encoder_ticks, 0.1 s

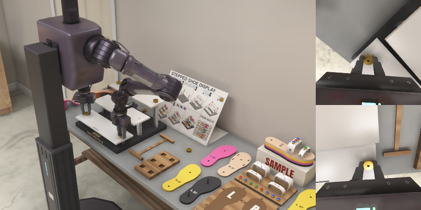R joints 51 42 -106 124 -69 -48 -12, 199 -128 79, 1 -1 -100, -2 -100 1, 25. L joints 46 60 -103 128 -57 -47 8, 194 192 79, 0 0 -100, 66 -75 0, 25. Torso joints 877. Base. Camera -744 -1402 1106, 60 64 -48, 73 -68 1
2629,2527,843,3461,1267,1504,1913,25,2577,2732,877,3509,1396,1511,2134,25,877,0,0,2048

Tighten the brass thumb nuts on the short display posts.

2584,2539,893,3454,1250,1498,2177,14,2615,2729,830,3508,1421,1524,1832,14,878,0,0,2048
